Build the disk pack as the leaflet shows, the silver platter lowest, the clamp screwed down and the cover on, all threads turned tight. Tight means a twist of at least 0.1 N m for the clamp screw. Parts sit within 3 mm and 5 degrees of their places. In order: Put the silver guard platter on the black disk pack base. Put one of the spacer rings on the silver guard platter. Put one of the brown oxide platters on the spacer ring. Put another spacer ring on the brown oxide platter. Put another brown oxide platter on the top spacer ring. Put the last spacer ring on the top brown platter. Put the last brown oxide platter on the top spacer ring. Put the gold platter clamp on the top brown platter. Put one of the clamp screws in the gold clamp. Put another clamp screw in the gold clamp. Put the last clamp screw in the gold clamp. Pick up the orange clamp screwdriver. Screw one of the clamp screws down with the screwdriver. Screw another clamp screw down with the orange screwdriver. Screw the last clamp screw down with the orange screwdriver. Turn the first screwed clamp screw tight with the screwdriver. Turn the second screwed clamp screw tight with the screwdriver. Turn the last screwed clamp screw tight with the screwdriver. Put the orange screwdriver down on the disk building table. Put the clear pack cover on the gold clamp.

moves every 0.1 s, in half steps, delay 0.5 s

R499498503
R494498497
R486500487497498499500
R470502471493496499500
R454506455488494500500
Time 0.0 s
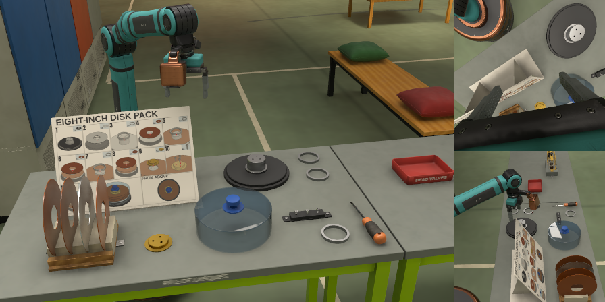C528 R463630588500600500598500482110

R435510434481490499500
R419514415478488498460
R405518402474486499460
R398520395472486500460
R395522392470486501460
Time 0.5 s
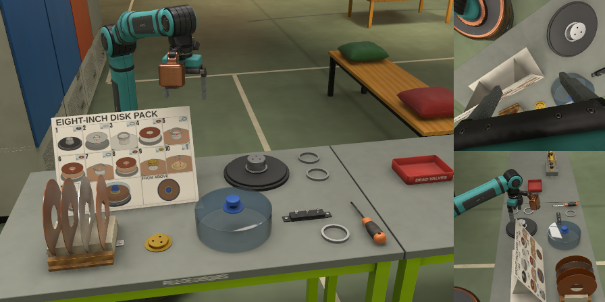C528 R459630584500600497599499483110

R393522393470486501464
R393524393469486502500
R393524393468486500500
R393526393468486500500
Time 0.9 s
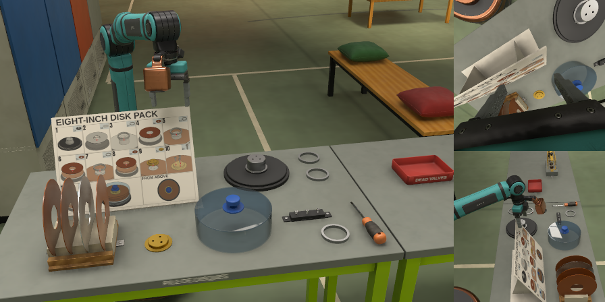C528 R447633572502599487599497490069

R395528392469486502500
R396530391469488502500
R399532392469488502500
R409532400471490502500
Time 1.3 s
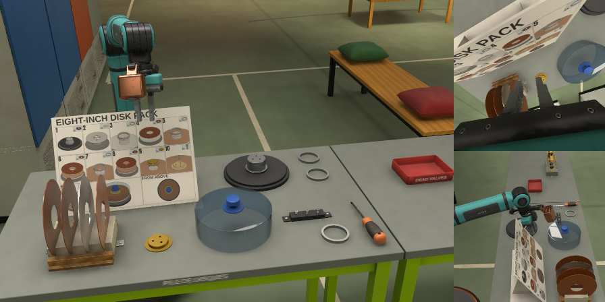C528 R431637554503596472600496498025

R423532413474492503500
R443530433480494502500
R462526450487496501500
R478516469491498500500
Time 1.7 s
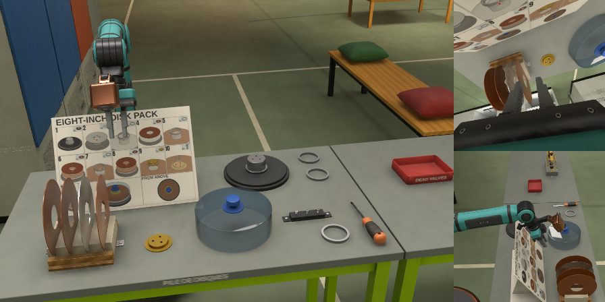C528 R414642536506590457600497506025

hold
hold
hold
hold
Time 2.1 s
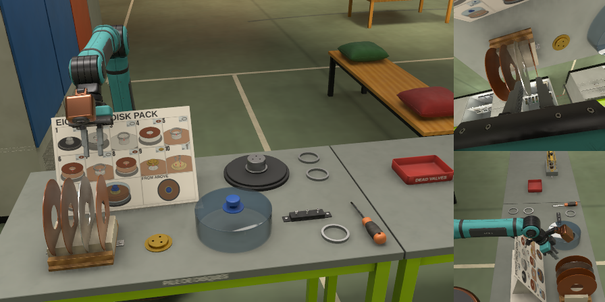C528 R402648522507584446599499511025

hold
hold
R499496503
hold
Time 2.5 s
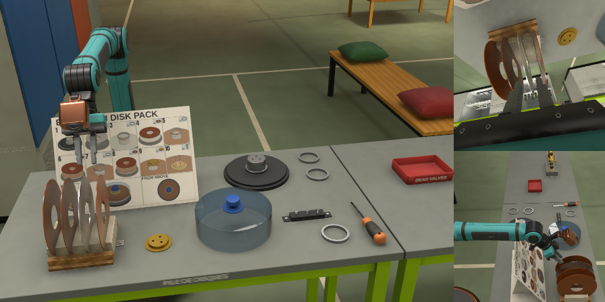C528 R400649519507582443599500512025

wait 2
R495506496
R494518485
R492534474501498502500
R493544467
R496544468
R499536473
R500522484
hold
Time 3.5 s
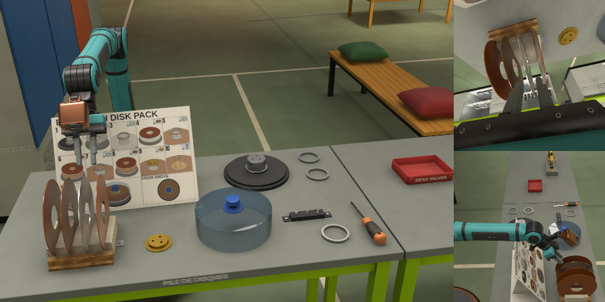C528 R399651518507582443599500512025

R500502500
hold
R499496503499500498474
hold
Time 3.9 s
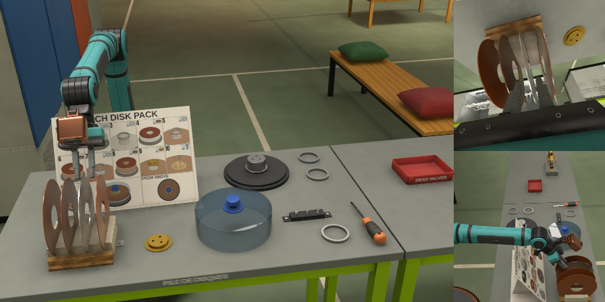C528 R399658513507583444599500513025

hold
hold
hold
R499486503
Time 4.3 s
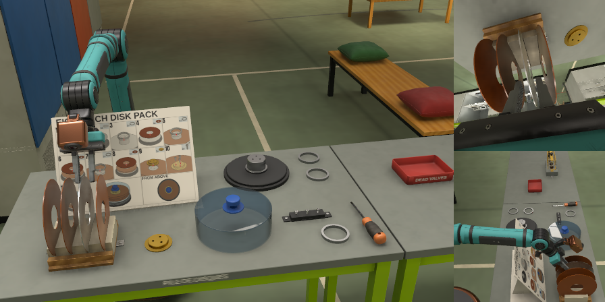C528 R399659512507583444599500513022

R499474503
R499452503
R499434503
R499412503
R501396502
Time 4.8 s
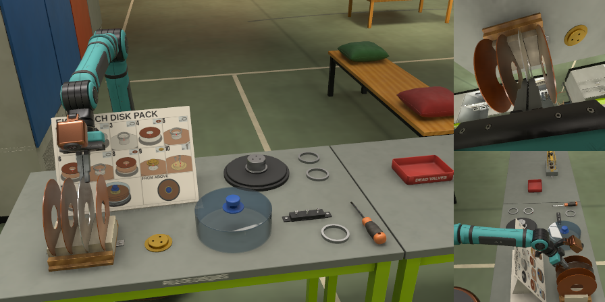C528 R399659512507582444599500513001

R501396502
R499406503
R499428503
R499446503
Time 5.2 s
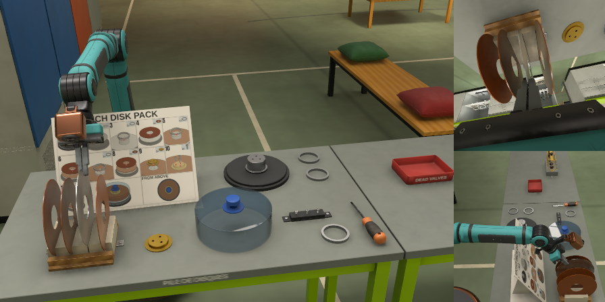C528 R399648512507583444599500513001

R498468501
hold
R498492501
R499496503498500501500
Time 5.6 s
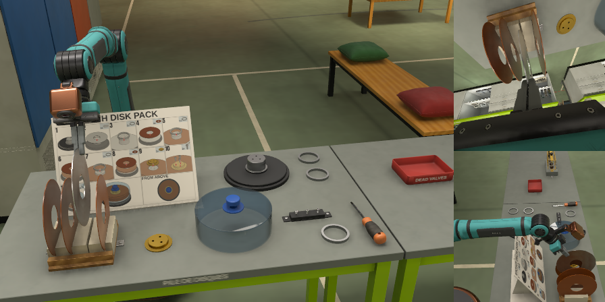C528 R399634512507583444599500513001

hold
hold
hold
R503486505498498504500
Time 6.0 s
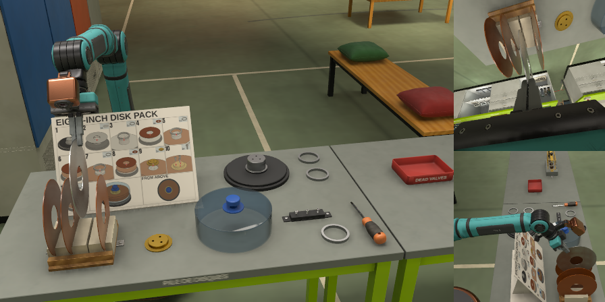C528 R399631512508583444599500513001

R509476508494494510500
R521458516491486521500
R531444522488480532500
R545432530486474545500
R553428536484468553500
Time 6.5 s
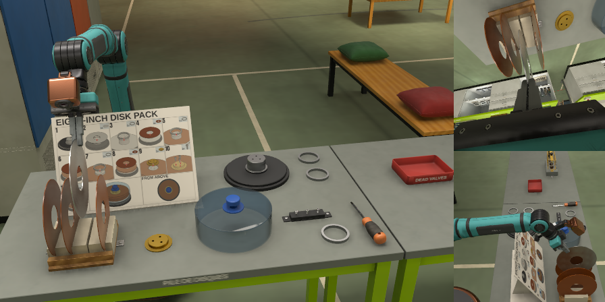C528 R399631512507582444599500513001

R559434542485464559500
R562444545487462563500
R563458547490462563500
R563468549494462561500
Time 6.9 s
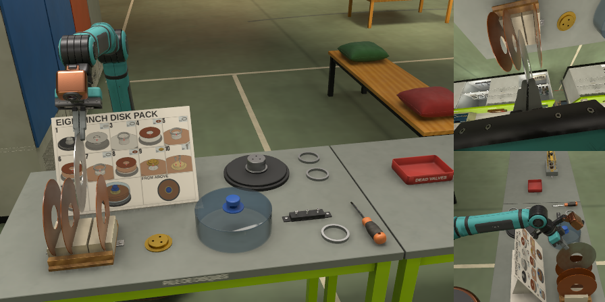C528 R403626514501581441597513520001

R565478553498460561500
R566488555500460560500
R568494558502460561500
R570502559502460561500
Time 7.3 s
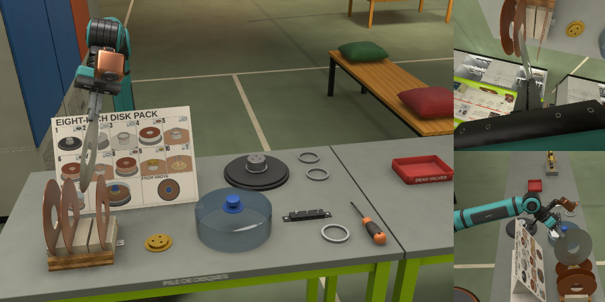C528 R412616520488574434581546536001

R571508561505460562500
R572514562506462563500
R572518562508462562500
R573522564508462562500
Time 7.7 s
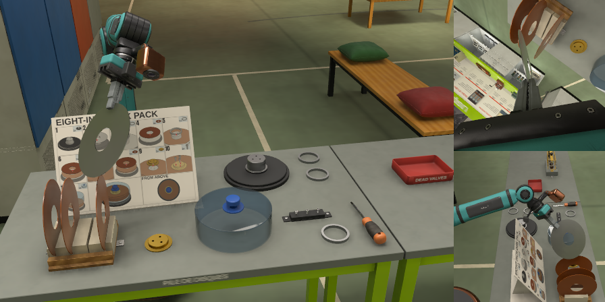C528 R424613530477566429546572552001

R573526564508462562500
R573526567508462562500
R573530567509464564500
R574534566511464563500
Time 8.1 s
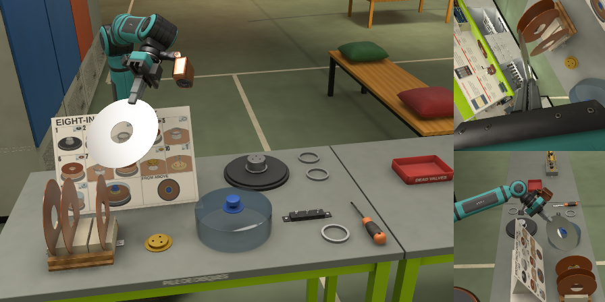C528 R435614538471560426511579560001

R574536566509464564500
R573538567508464562500
R572540569506466563500
R572542569507466565500
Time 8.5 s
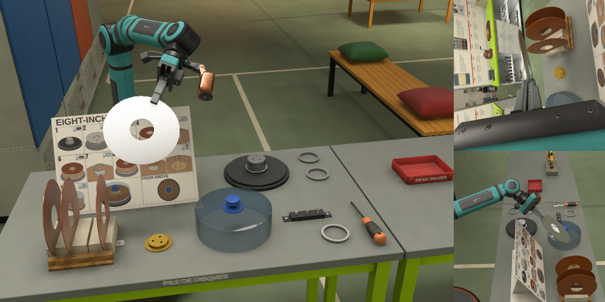C528 R447619548467553422470573562001

R571544568507466565500
R570546566507466565500
R570548566505468566500
R570550566504468567500
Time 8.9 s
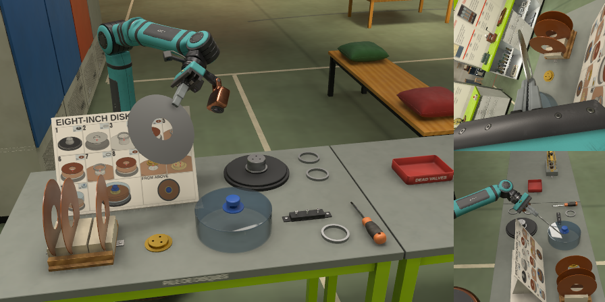C528 R460625558466545418435552555001

R568552567503468565500
R565552566503468565500
R563552566501468566500
R562554564501470566500
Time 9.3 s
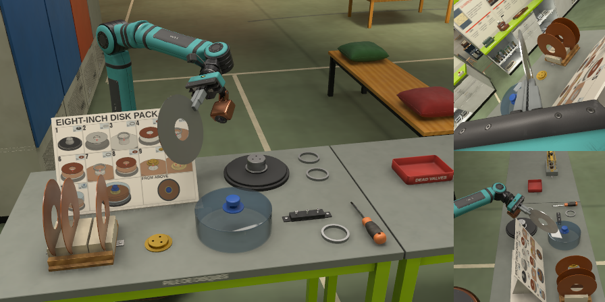C528 R471633569467536413412521542001

R559558563499470567500
R556558562499470567500
R555558561499470567500
R553558560497470568500
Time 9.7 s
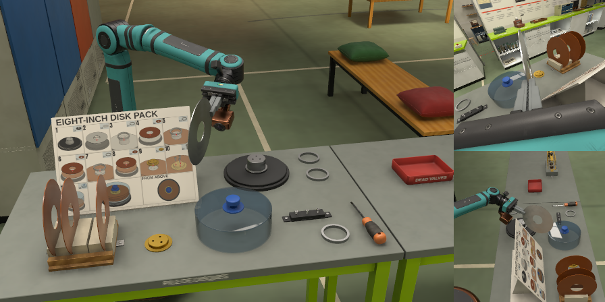C528 R483642579472527408404485525001

R553560560497470568500
R550562559497470568500
R549564557496472566500
R545566555495472567500
